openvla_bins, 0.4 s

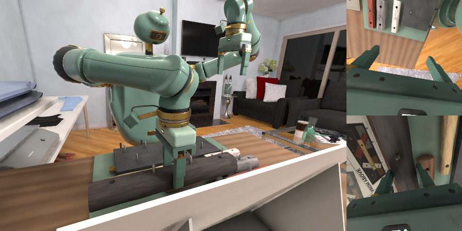R -2 132 362, -2 96 27, -39 -26 88, 54. L 214 -163 591, -2 96 27, -39 -26 88, 110. Base. Camera 332, 2 -96 -27

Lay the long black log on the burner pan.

128 96 193 128 128 128 105 128 128 128 128 128 128 255 128 128 128
